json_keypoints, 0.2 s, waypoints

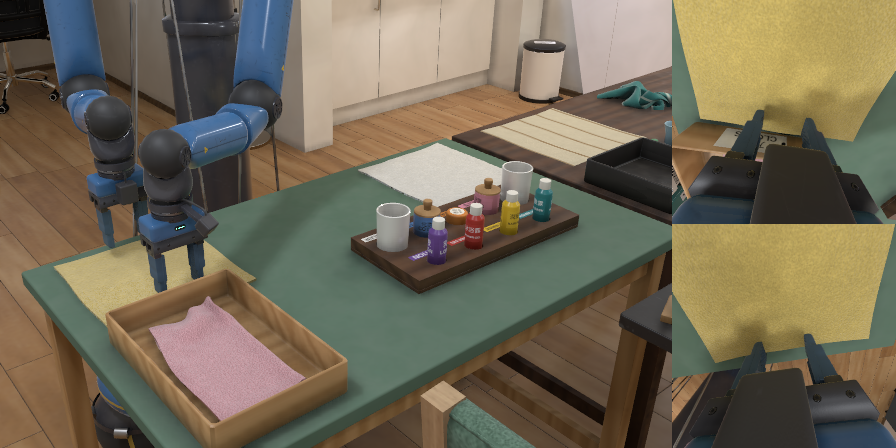R 381 -29 798, -1 0 -100, 71 -70 0, 56. L 527 117 797, 0 0 -100, -71 71 0, 56. Base. Camera 1574 512 1458, -88 -11 -46, -12 99 -1
{"right": {"points": [381.7, -29.4, 918.1, 354.2, -2.7, 798.3, 408.0, -56.0, 798.0]}, "left": {"points": [526.0, 116.8, 916.7, 499.9, 143.5, 796.6, 553.3, 90.1, 796.8]}, "base": [0.0, 0.0, 0.000]}

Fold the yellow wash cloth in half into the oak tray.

{"right": {"points": [381.9, -29.4, 913.8, 354.6, -2.6, 793.9, 408.4, -55.9, 793.7]}, "left": {"points": [526.0, 116.9, 912.4, 500.2, 143.5, 792.2, 553.6, 90.1, 792.6]}}
